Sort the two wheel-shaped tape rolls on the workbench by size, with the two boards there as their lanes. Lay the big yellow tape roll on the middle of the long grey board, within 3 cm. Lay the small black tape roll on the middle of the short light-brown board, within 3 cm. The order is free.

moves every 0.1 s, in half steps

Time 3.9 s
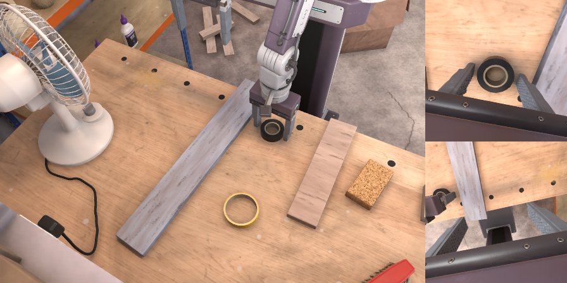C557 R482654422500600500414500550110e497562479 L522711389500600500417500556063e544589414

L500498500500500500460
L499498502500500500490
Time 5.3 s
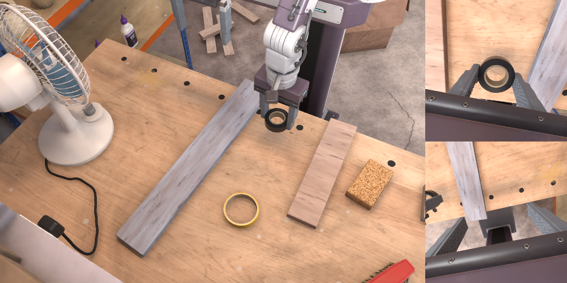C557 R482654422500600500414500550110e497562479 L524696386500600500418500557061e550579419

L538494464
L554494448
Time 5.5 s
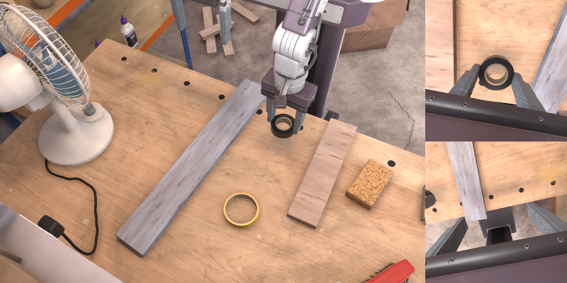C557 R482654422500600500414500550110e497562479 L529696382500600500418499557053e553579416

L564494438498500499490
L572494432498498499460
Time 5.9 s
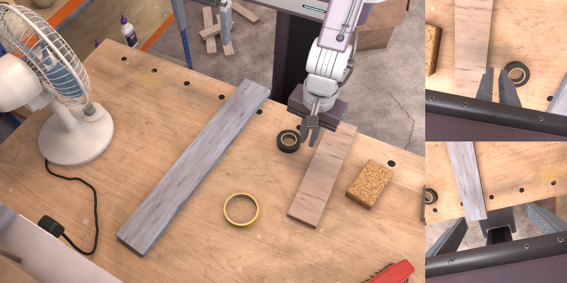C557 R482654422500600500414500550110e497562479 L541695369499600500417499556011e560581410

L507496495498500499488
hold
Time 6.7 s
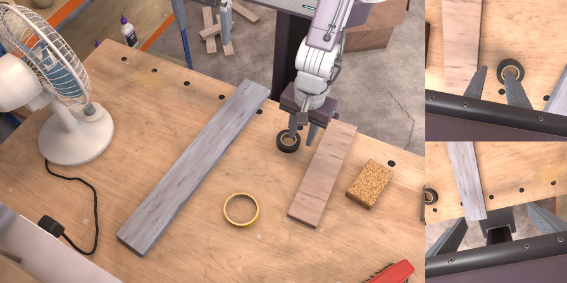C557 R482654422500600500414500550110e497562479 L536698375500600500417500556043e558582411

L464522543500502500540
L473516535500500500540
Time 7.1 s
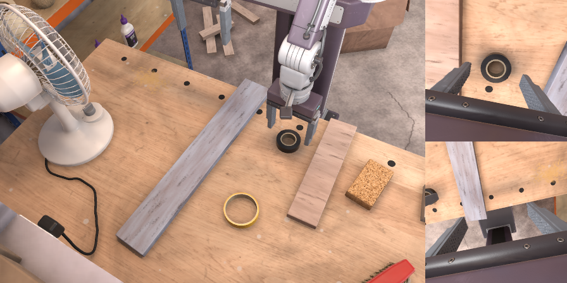C557 R482654422500600500414500550110e497562479 L531701380501600500418501557091e553583413

L500500503
hold
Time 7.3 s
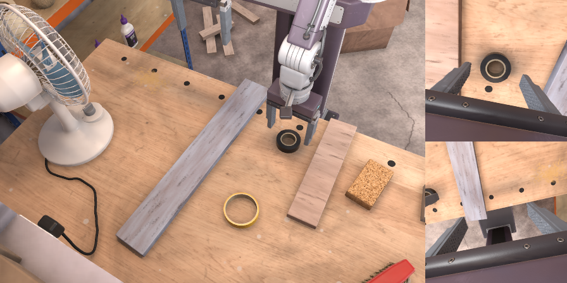C557 R482654422500600500414500550110e497562479 L531702380501600500418501557091e553583413

hold
L502512501
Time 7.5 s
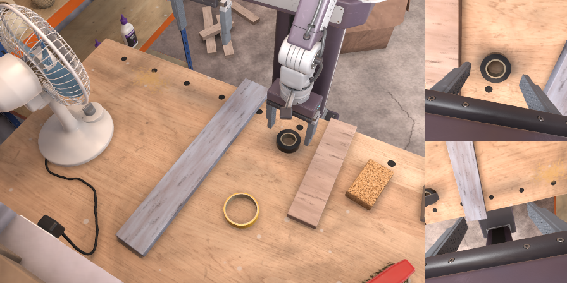C557 R482654422500600500414500550110e497562479 L531702380500600500418500557091e553583413

L502528501
L500534500
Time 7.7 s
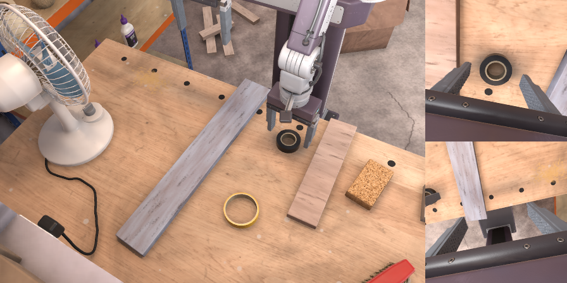C557 R482654422500600500414500550110e497562479 L531706380501600500418500557091e552585411

L500534500
L502528501
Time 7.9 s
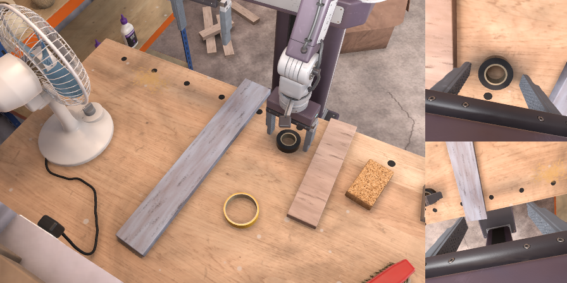C557 R482654422500600500414500550110e497562479 L531709380501600500418500557091e551588410

L500520503
L500510503
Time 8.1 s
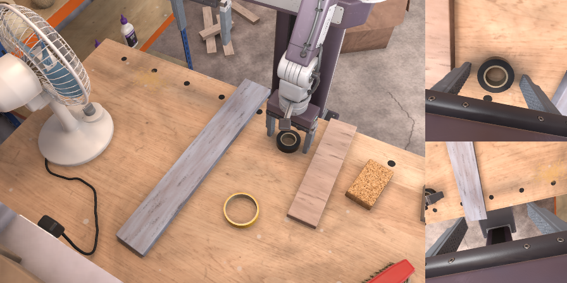C557 R482654422500600500414500550110e497562479 L531711380501600500418500557091e550589409

hold
hold
hold
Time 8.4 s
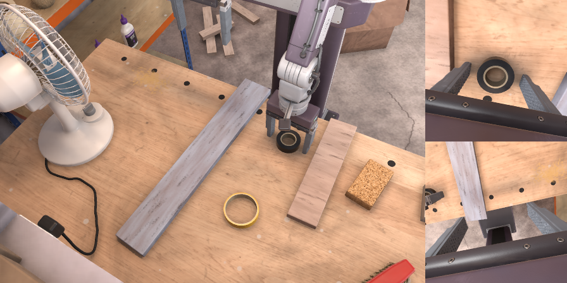C557 R482654422500600500414500550110e497562479 L531712380500600500418500557091e550590409

L502498501500500500460
L502500501500500500460
L500500503500500500460
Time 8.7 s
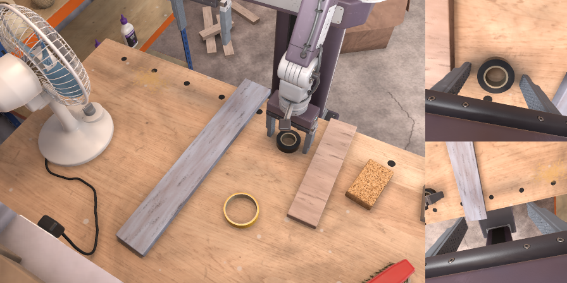C557 R482654422500600500414500550110e497562479 L531712380500600500418500557082e550590409

L500498503500500500460
L500498503500500500490
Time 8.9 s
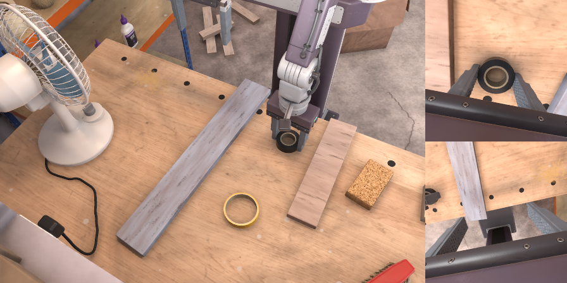C557 R482654422500600500414500550110e497562479 L531712380501600500418500557061e550590409

L502498501499500502490
L502496501499500502490
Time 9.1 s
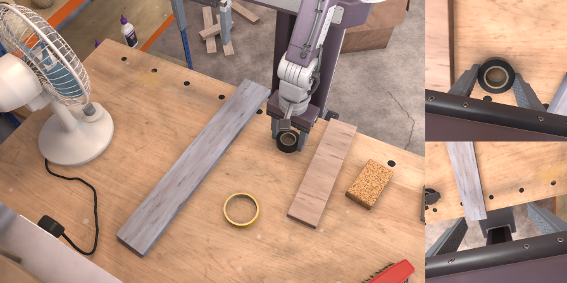C557 R482654422500600500414500550110e497562479 L531712380500600500418500557061e550590409

L500484500500500500500
L500468500
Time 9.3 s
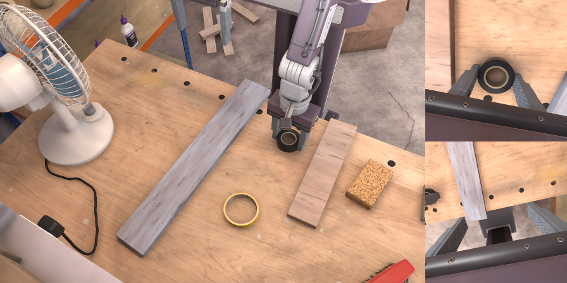C557 R482654422500600500414500550110e497562479 L531711380500600500418500557061e551589409

L502454501
L504444498
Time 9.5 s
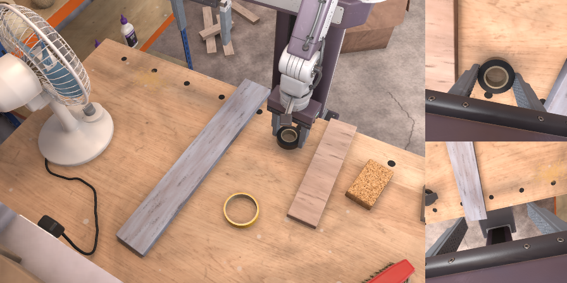C557 R482654422500600500414500550110e497562479 L531706380500600500418500557061e552586411

L512444491
L517452485
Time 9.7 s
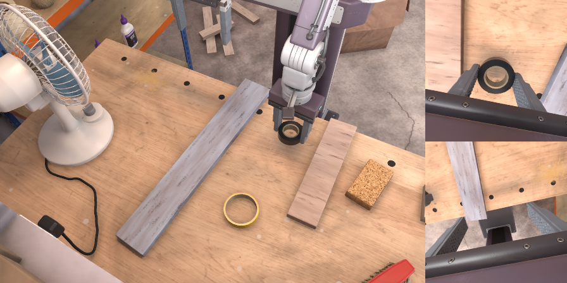C557 R482654422500600500414500550110e497562479 L532700379500600500418500557061e554582413

L513472490
hold
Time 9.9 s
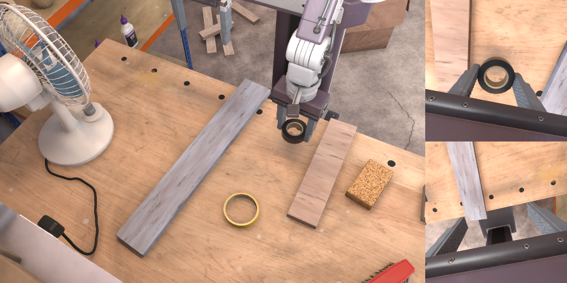C557 R482654422500600500414500550110e497562479 L534696377500600500418500557061e556580413

hold
hold
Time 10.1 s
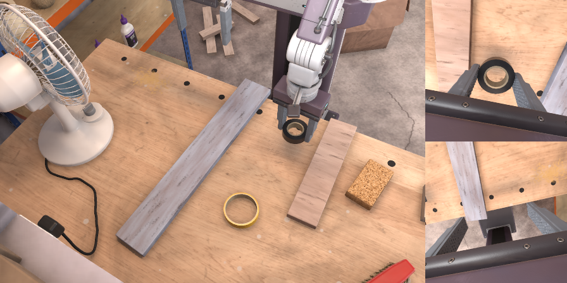C557 R482654422500600500414500550110e497562479 L534696377500600500418500557061e556580413

hold
hold
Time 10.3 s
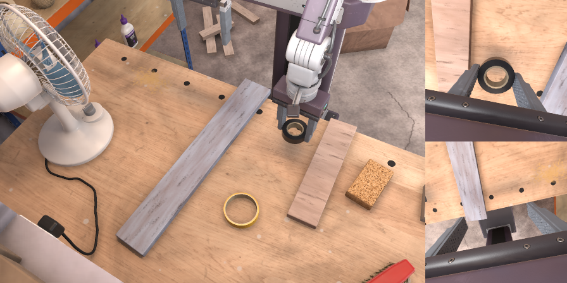C557 R482654422500600500414500550110e497562479 L534697377500600500418500557061e556580413

L516496482
L534494463
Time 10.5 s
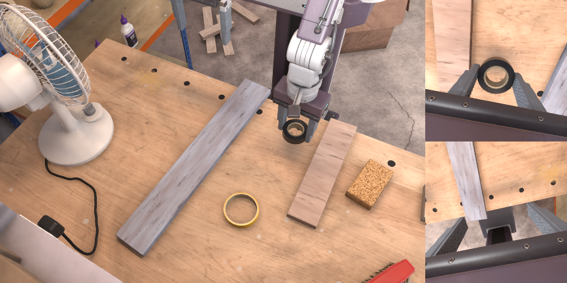C557 R482654422500600500414500550110e497562479 L535696376500600500418500557061e557581413

L550492450
L557492440500498500500
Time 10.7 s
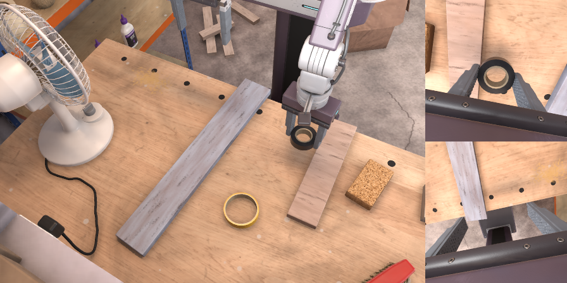C557 R482654422500600500414500550110e497562479 L540696371500600500418500557061e560582410

L558504439
L554520448498498499500
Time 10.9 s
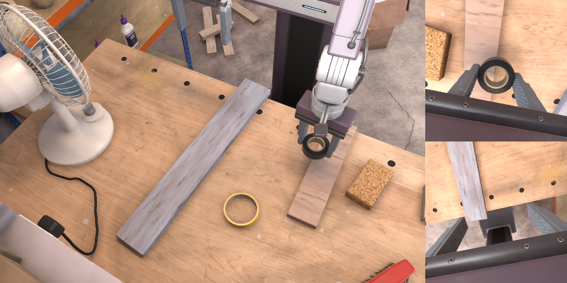C557 R482654422500600500414500550110e497562479 L546696364499600501417499556061e563584406

L536536464
L516544482
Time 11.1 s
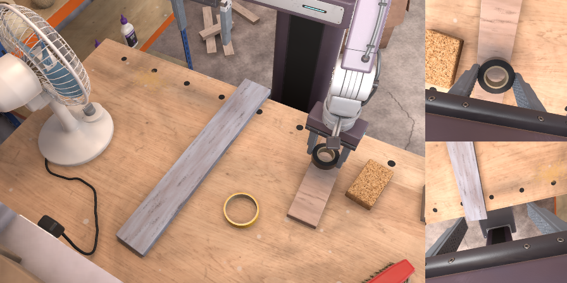C557 R482654422500600500414500550110e497562479 L550700359500600501417499556061e565588403

L505540497
L502530501
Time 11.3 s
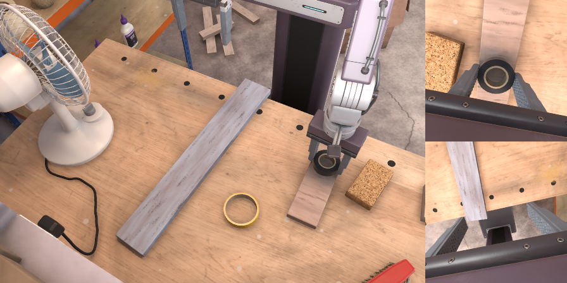C557 R482654422500600500414500550110e497562479 L551704358500600501417500556061e565591401

L500516503
hold
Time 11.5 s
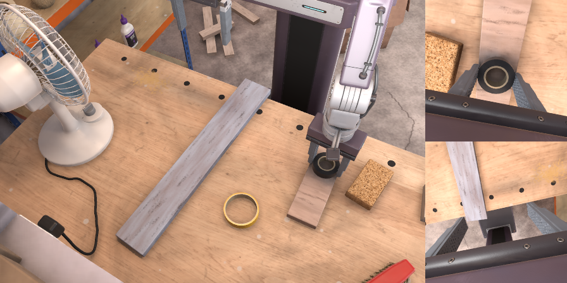C557 R482654422500600500414500550110e497562479 L551707358500600500417500556061e565592400

hold
hold
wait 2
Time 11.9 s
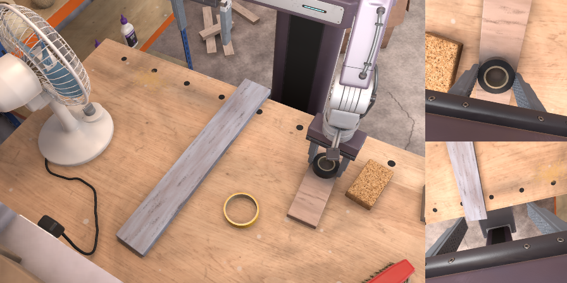C557 R482654422500600500414500550110e497562479 L551707358500600500417500556061e565592400

L498498503
hold
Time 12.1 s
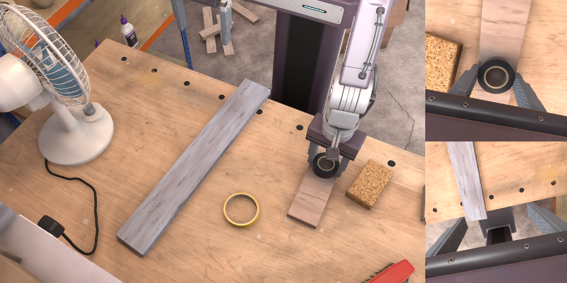C557 R482654422500600500414500550110e497562479 L550707358500600500417500556061e565592400

hold
L500498503
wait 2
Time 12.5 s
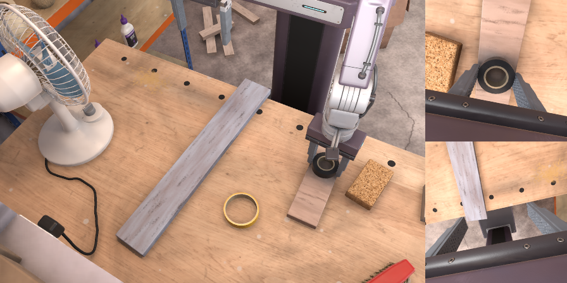C557 R482654422500600500414500550110e497562479 L550707359500600500417500556061e564592400

L500498503500500500540
L500498503500500500540
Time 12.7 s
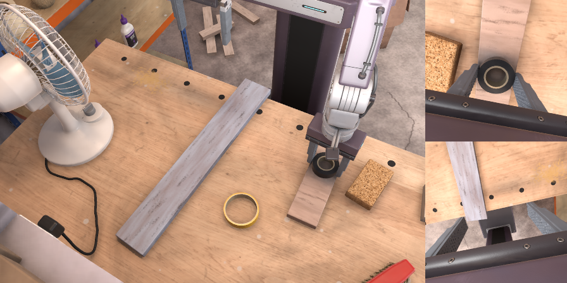C557 R482654422500600500414500550110e497562479 L550707359500600500417500556079e564592400

L500498503500500500540
L499498502500500500516
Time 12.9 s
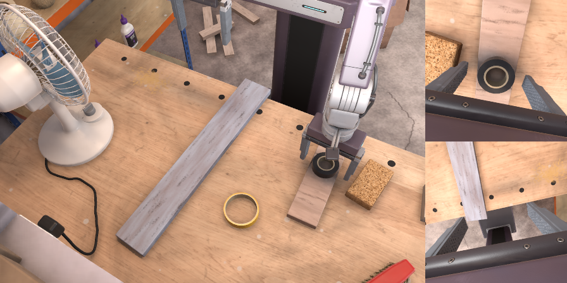C557 R482654422500600500414500550110e497562479 L550707359500600500417500556101e565592400

hold
hold
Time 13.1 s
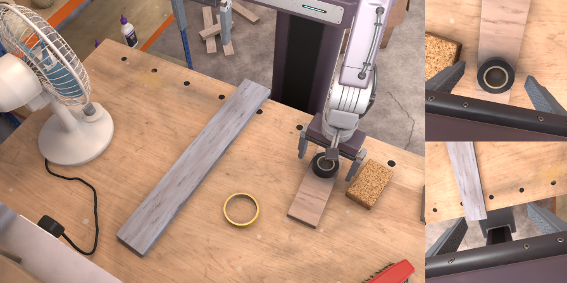C557 R482654422500600500414500550110e497562479 L550707359500600500417500556110e564592400

L500484503
L500460503
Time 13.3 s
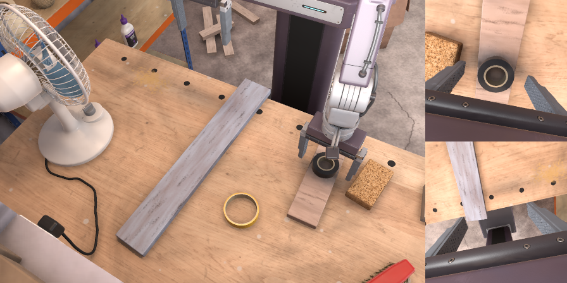C557 R482654422500600500414500550110e497562479 L550705359500600500417500556110e565591401

L490436497496500502500
L471420488493502505500
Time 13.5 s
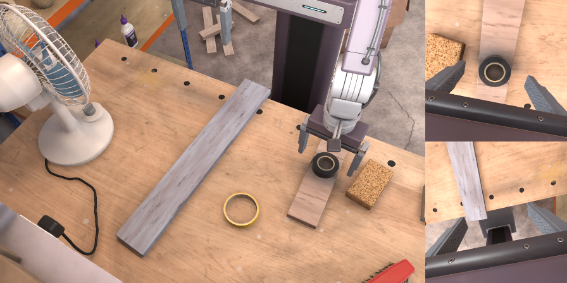C557 R482654422500600500414500550110e497562479 L549697358499600498417500556110e565587403

L444432474488506509500
L418460461483508512500
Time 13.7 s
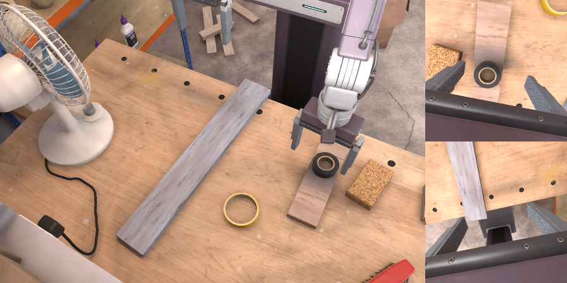C557 R482654422500600500414500550110e497562479 L542691355495600494418500558110e564584406

L399486454482508514500
L394498450479508517500
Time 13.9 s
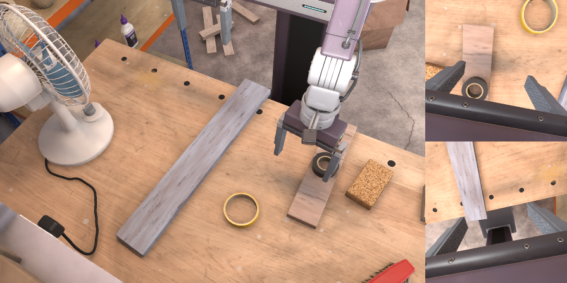C557 R482654422500600500414500550110e497562479 L531690349490599487420500560110e561586406

L394500450478508518500
L394500450478508518500
